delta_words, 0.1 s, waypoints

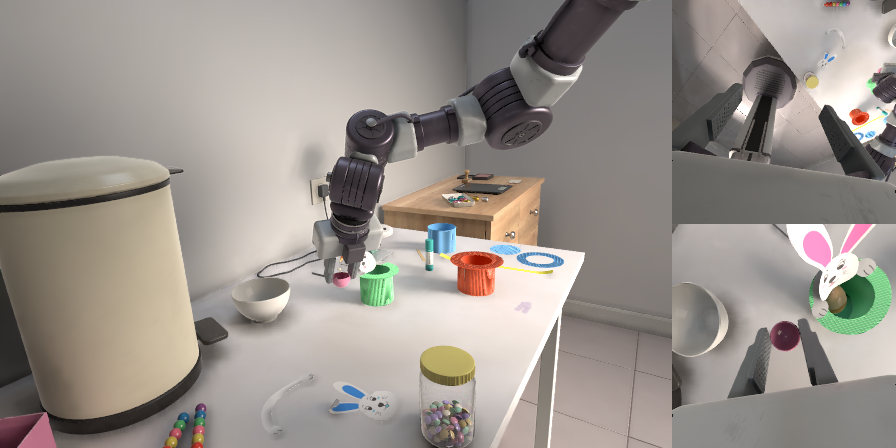R -13 299 713, -16 86 49, 95 0 32, 36. L 32 -127 247, 0 100 0, 4 0 100, 104. Camera 373, -2 26 96, 100 7 0

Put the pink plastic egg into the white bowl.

R left 47 up 32 near 8 ccw 12 close 2 L right 0 tipaway 0
